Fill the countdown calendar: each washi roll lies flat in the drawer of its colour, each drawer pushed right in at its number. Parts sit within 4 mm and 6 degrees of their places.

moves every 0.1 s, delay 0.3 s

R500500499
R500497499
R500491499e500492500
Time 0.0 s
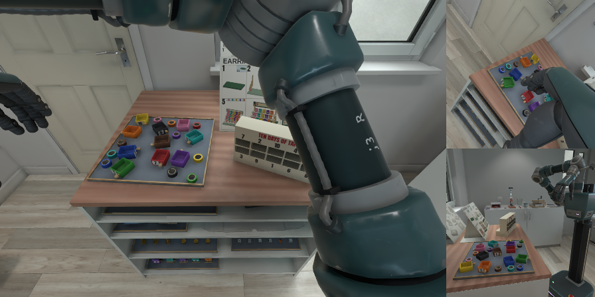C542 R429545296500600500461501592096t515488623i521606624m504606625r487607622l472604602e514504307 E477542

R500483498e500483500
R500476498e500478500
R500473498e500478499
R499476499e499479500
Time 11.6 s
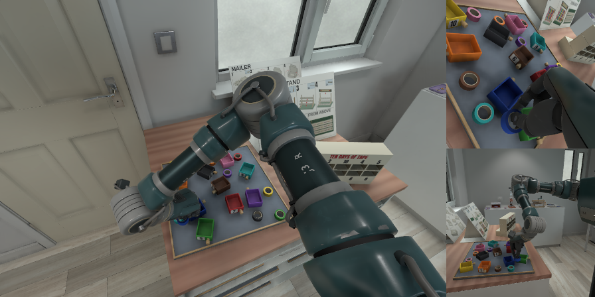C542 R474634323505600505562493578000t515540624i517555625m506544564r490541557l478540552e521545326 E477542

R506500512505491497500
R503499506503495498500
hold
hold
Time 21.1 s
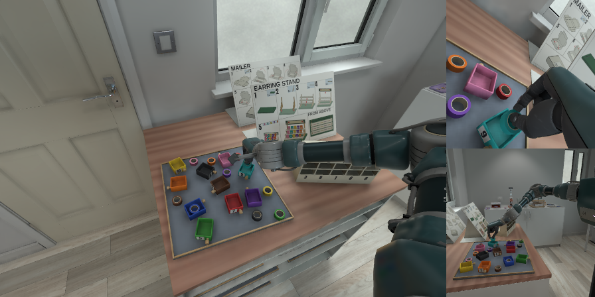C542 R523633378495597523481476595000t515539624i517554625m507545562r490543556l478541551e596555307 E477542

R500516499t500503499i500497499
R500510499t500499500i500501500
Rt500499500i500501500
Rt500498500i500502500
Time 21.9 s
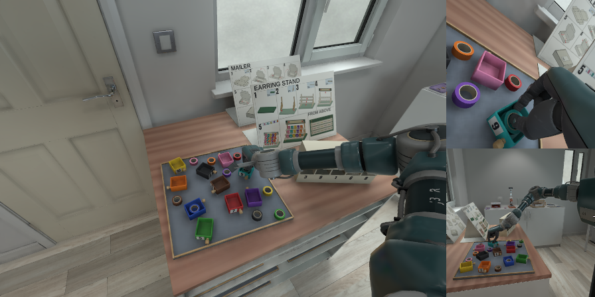C542 R523642378495597523481476595000t515537624i516556625m507545562r490543556l478541551e594559308 E477542

R500496499t500498500i499503500m500499507r500499505l501498505
R500492499t500498500m500500504r500499503
R499485499m500500503r500500502
R499480499i500501500m500500502r500500502l500500502
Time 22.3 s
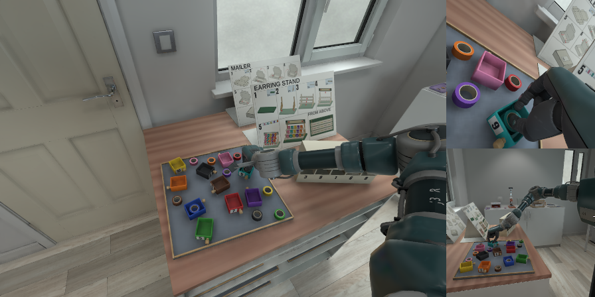C542 R523642378495597523481476595002t515534624i516559625m507543566r490540558l479539553e594559308 E477542

R500480499r500500502
R500485498m499500502r500500502l500500502
R499492499m499500502r500500502
R499497499m500500502r500500502l501500502
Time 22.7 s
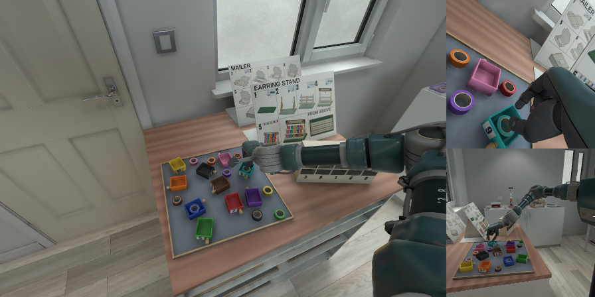C542 R523636379495597523481476595004t515533624i516561625m507543570r490541562l479539557e595557307 E477542

Rm500500502r500500502
Rm500500502l500500501
R500499497
R505499491498502499500m500501501
R511499484495504499500
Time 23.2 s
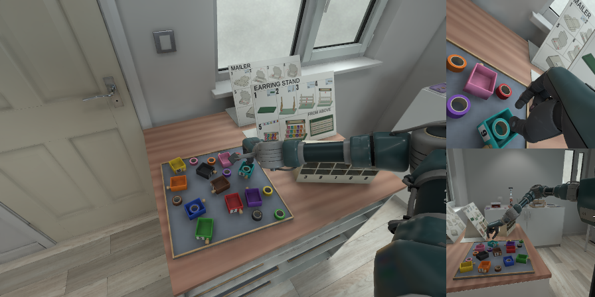C542 R523633379495597523481476595004t515533624i516561625m506543573r490541565l479539559e596556306 E477542

R519499475492506499500
R525499467490508499500
R527498463489509499500
R526499464489509499500
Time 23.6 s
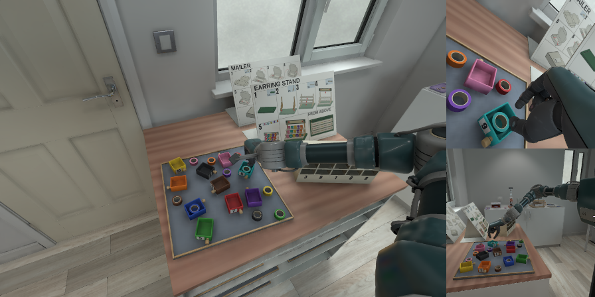C542 R526633375497598520483480596005t515533624i516561625m506544574r490541565l478539560e598556304 E477542

R521499471491507499500e515499481
R515499479494505499500e510499486
R508500488496503499500e505499492
hold
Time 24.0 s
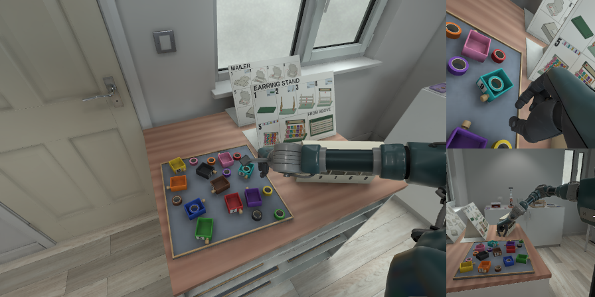C542 R536633361499600506495494600005t515533624i516561625m506544574r490541565l478539560e606556295 E477542

hold
R499499499
hold
R499502499
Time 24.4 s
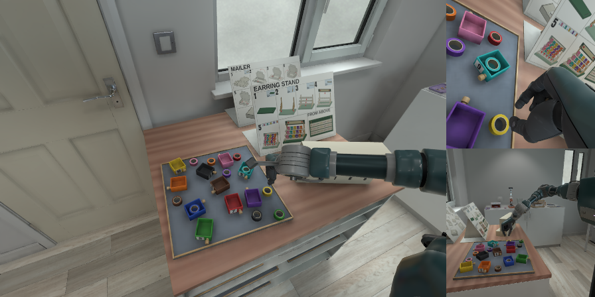C542 R541634356501600499500501600005t515533624i516561625m506544574r490541565l478539560e609556291 E477542

R499506499
R499512499
R499516499
R500519499
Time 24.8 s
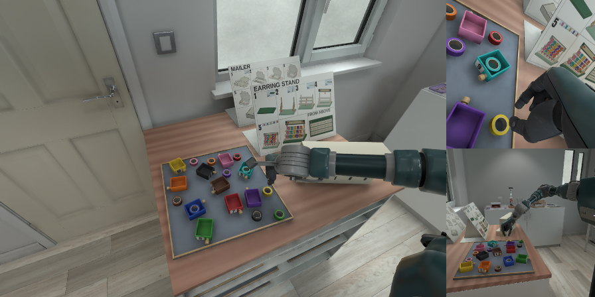C542 R541634356501600499500501600005t515533624i516561625m506544574r490541565l478539560e609556291 E477542

R500519499t500502500i500498500
R499515499t500504500i500495500
R499509499t500504500
Rt500504500i500495500
